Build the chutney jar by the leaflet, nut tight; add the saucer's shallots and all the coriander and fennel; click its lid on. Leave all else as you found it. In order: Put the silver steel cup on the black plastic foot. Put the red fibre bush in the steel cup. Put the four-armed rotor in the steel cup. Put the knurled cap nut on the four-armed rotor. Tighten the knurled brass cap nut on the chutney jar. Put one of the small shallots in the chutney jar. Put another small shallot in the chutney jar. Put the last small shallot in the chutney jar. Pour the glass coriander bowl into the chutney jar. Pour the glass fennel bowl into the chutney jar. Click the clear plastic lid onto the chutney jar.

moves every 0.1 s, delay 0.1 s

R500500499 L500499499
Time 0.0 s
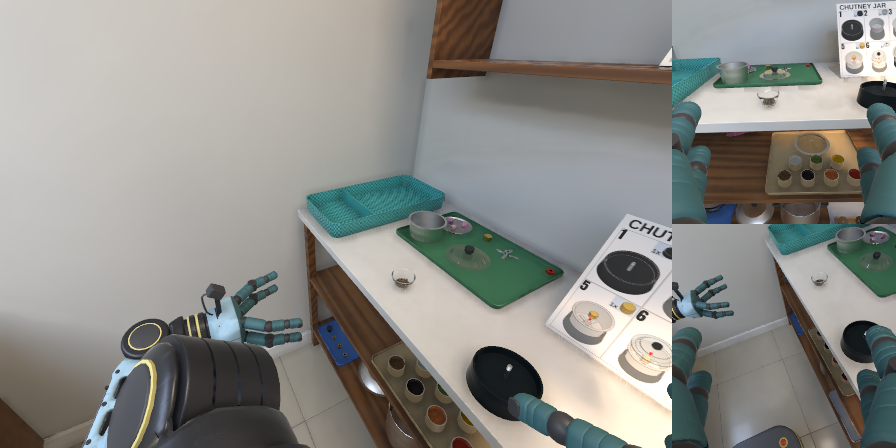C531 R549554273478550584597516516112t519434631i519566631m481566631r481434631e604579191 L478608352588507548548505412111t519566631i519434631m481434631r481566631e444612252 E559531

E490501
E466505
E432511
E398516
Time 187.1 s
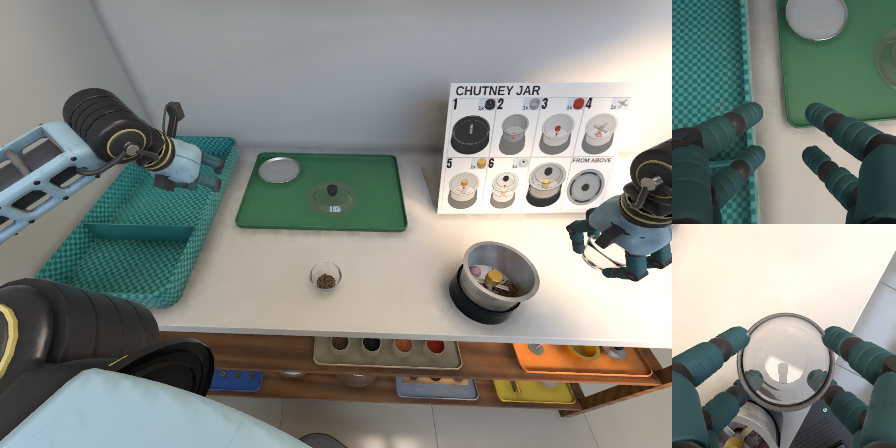C548 R620602321535591524554501416050t519468631i519535631m481526630r481475630e618557233 L440594362508582557599500486028t519522631i519477631m481478631r481522631e390565272 E532548

R554554486514459483500i501477495m501489497r501506499
R543563487513467487500i501477495m501489498r501506499
R529563490509478492500i501477495m501489498r501506499
R517556493i501477495m501489498r501506499
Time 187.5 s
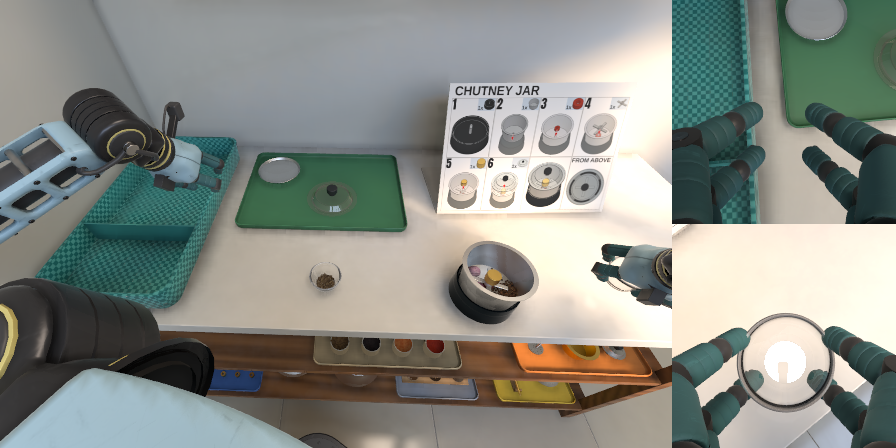C548 R635619319535580548582500442050t518468631i519535631m481527631r481475631e623564217 L440594363508582557599500486028t519522631i519477631m481478631r481522631e390565273 E532548

R508543496i501477495m501489497r501506499
R502532497
R500519498501499500500
Rt500512498i501483497m501492498r501504499
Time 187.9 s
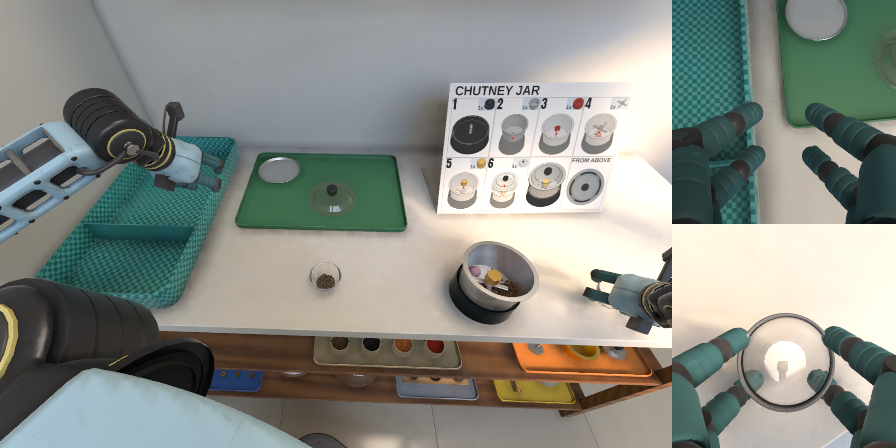C548 R637630318533579551584499446050t518468631i519535631m481526631r481475631e623568215 L440594363508582557599500486028t519522631i519477631m481478631r481522631e390565272 E532548

Rt500504500i500494500m500497500r500501500
Rt500499500i500501500m500501500r500499500
Rt500497500i500503500m500503500r500496500
Rt500495500i500505500m500505500r500494500
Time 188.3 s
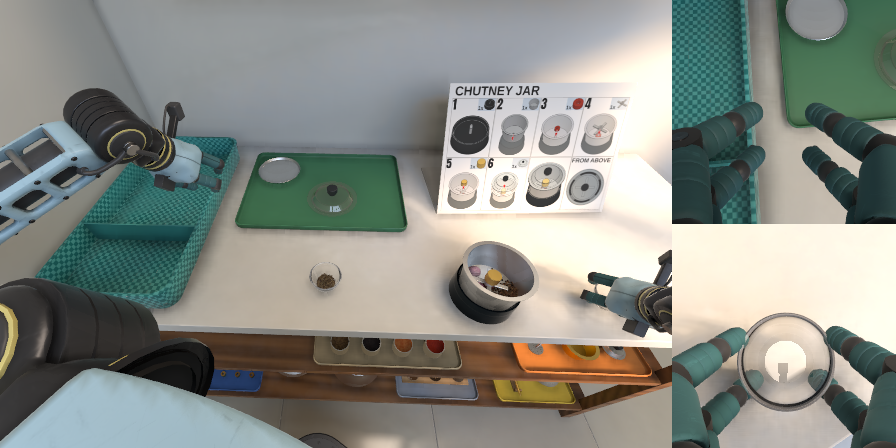C548 R637631318533579552585500447055t518466631i519537631m481528631r481475630e623569216 L440594363508582557599500487028t519522631i519477631m481478631r481522631e390565273 E532548

Rt500484500i500516500m500521500r500476500
Rt500485500m500525500r500472500
Rt500492500i500507500m500525499r500472499
Ri500499500m500513499r500479498
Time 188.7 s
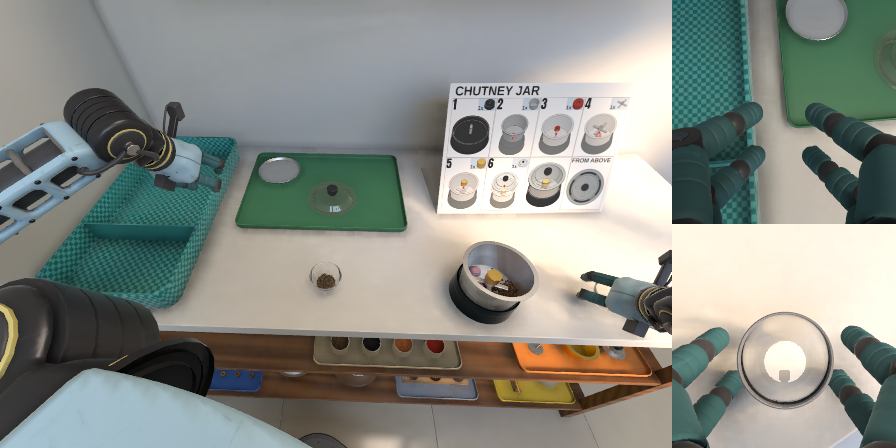C548 R637631318533579552585500447083t518452631i519550631m481549631r481452631e623569216 L440594363508582557599500487028t519522631i519477631m481478631r481522631e390565273 E532548

Rm500500499r500487497
Rm500494500r500493498
Rm500493501r500507501
Rm500493501r500511502
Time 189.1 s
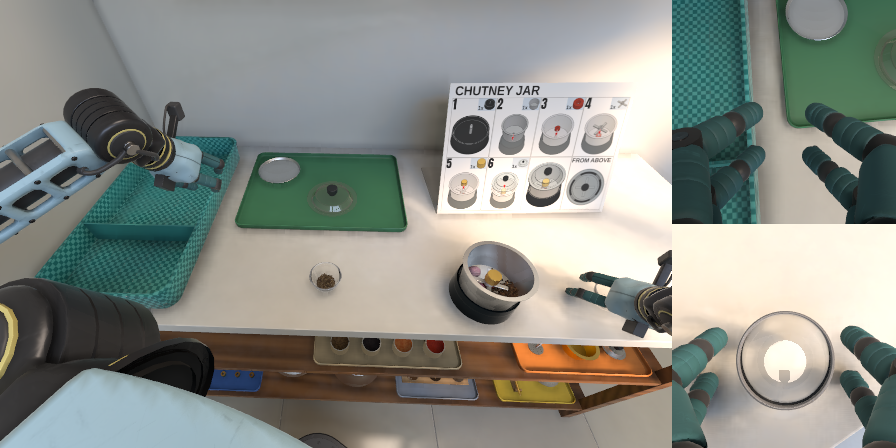C548 R637631318533579552585500447079t518453631i519547631m481551630r481440629e622569215 L440594363508582557599500487028t519522631i519477631m481478631r481522631e390565272 E532548

R500500499m500494501r500511502
Rr500507501
Rm500495501r500505501
Rr500505501
Rr500505501
hold
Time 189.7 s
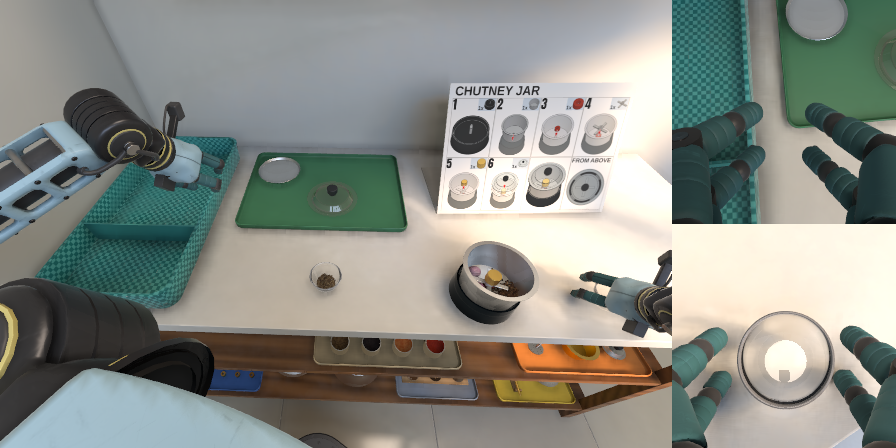C548 R637631318533579552585500447078t518453631i519547631m481547631r481451631e623569216 L440594363508582557599500487028t519522631i519477631m481478631r481522631e390565273 E532548

R500498499m500497500
R500485499r500504500
R499468499500499500500t500498500i500502500m500501500r500502500
R490448500500497500500m500503500r500498500
R477436500500493500500m500504500
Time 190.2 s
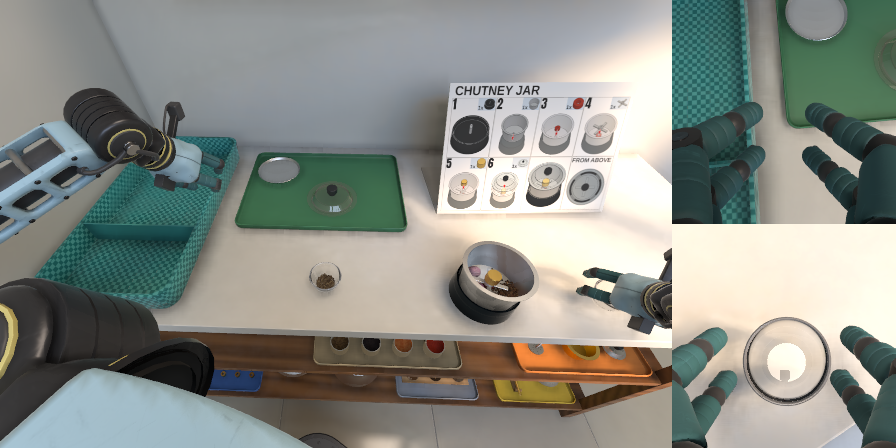C548 R636624318533579552585500447080t518452631i519548631m481546631r481455631e623566214 L440594363508582557599500487028t519522631i519477631m481478631r481522631e390565272 E532548

R458437501500489500500m500503500r500497500
R441444503500485500500r500498500
R428456504500483500500
R420465505500482500500
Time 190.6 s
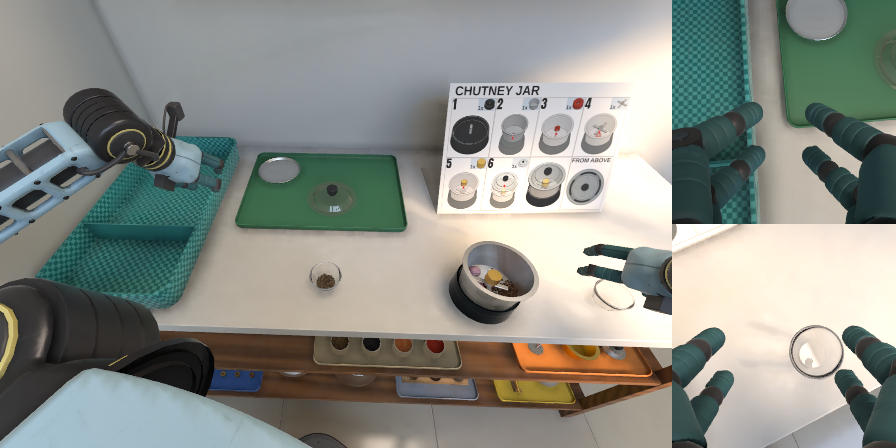C548 R624608319527578556590500457082t518451631i519549631m481548632r481452631e624562213 L440594363508582557599500487028t519522631i519477631m481478631r481522631e390565272 E532548

R416474505500482500500
R413480505500482501500e494494526
R411486505500482501500e492494531
R411490505500482501500
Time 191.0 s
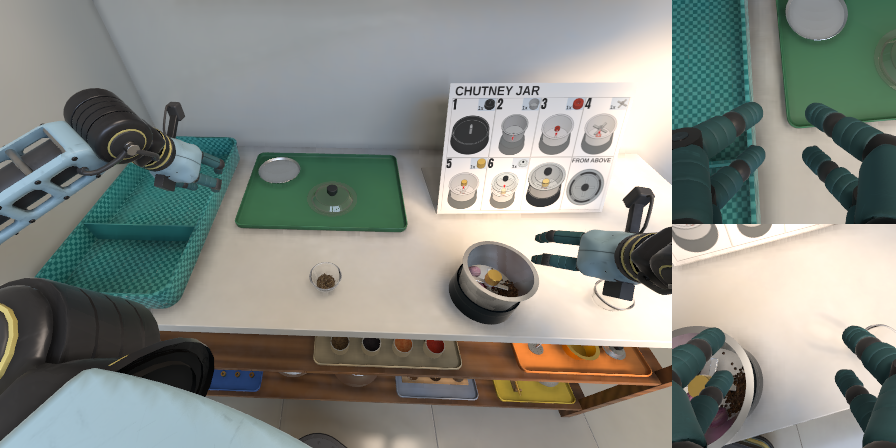C548 R595599322515578560597500476082t518451631i519549631m481548632r481452631e623559221 L440594363508582557599500487028t519522631i519477631m481478631r481522631e390565272 E532548

R411495505500481500500
R411498505500481500500
R411501505500481501500
R411504505500482501500
